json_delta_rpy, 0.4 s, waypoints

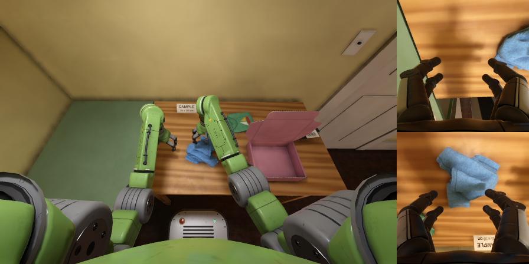R 492 -37 121, 0 0 -100, 0 100 0, 89, tips 18 -55 147, 18 50 147, -18 50 147, -18 -50 147. L 462 179 106, 0 0 -100, -9 -100 0, 89, tips 18 55 147, 18 -50 147, -18 -50 147, -18 50 147. Base. Head 0 57. Camera 103 1 799, 54 0 -84, 0 -100 0

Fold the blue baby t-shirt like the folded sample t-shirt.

{"right": {"position": {"x": 12.2, "y": -7.9, "z": -4.4}, "rotation": {"roll": 0.0, "pitch": -0.1, "yaw": 0.0}, "grip": 0.48, "thumb": {"thumb_x": 0.0, "thumb_y": 13.5, "thumb_z": 0.0}, "index": {"index_x": 0.0, "index_y": -18.0, "index_z": 0.0}, "middle": {"middle_x": 0.0, "middle_y": -18.0, "middle_z": 0.0}, "ring": {"ring_x": 0.0, "ring_y": 18.0, "ring_z": 0.0}}, "left": {"position": {"x": -15.0, "y": -23.8, "z": -0.1}, "rotation": {"roll": -0.1, "pitch": -0.1, "yaw": -3.8}, "grip": 0.47, "thumb": {"thumb_x": 0.0, "thumb_y": -13.6, "thumb_z": 0.0}, "index": {"index_x": 0.0, "index_y": 18.5, "index_z": 0.0}, "middle": {"middle_x": 0.0, "middle_y": 18.5, "middle_z": 0.0}, "ring": {"ring_x": 0.0, "ring_y": -18.5, "ring_z": 0.0}}, "base": {"forward": 0.1, "left": 0.1, "turn_left": 0.0}, "head": {"pan": 0.1, "tilt": 0.0}}
